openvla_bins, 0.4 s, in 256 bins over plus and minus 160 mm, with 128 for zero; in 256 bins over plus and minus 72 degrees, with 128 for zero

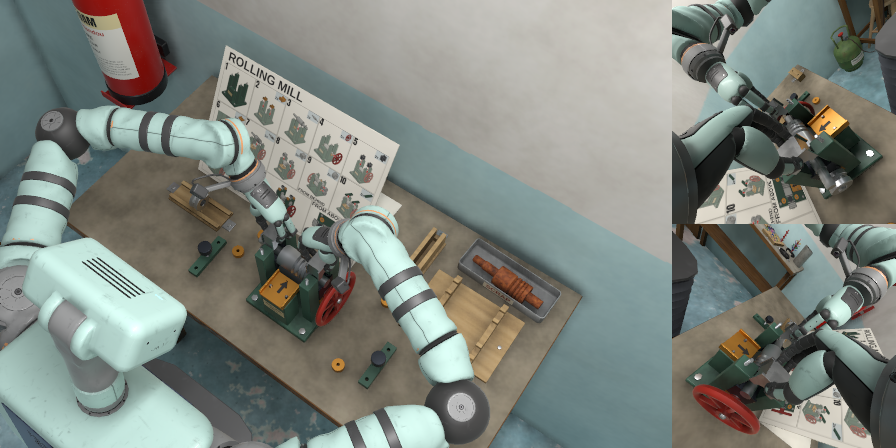R -32 65 1284, 0 51 86, -80 -52 31, 24, tips 13 20 104, 18 56 105, 3 56 105. L -114 13 1315, 1 51 86, -81 -50 31, 24, tips 13 -21 105, 19 -57 106, 4 -57 105. Base. Camera 1335, -1 -51 -86

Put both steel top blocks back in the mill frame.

128 131 135 128 127 127 28 128 128 128 128 128 128 128 128 128 129 132 135 126 127 128 28 130 127 129 128 128 128 128 128 129 128 128 128
